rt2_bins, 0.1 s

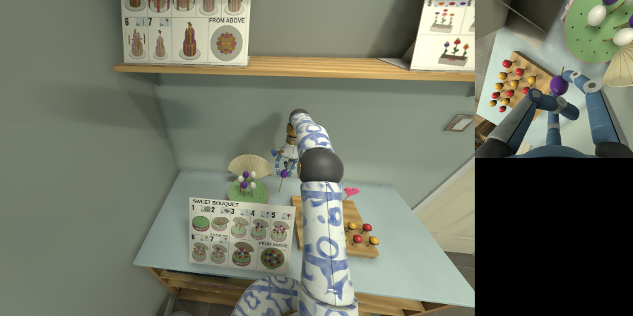R 599 15 1079, -22 6 -97, 97 6 -22, 37, tips 0 28 102, 23 12 151, -22 12 152. Base. Camera 25 162 1629, 76 10 -64, 12 -99 0

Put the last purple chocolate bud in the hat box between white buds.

0 132 146 128 127 129 129 216 128 128 128 128 128 128 128 128 128 128 128 128
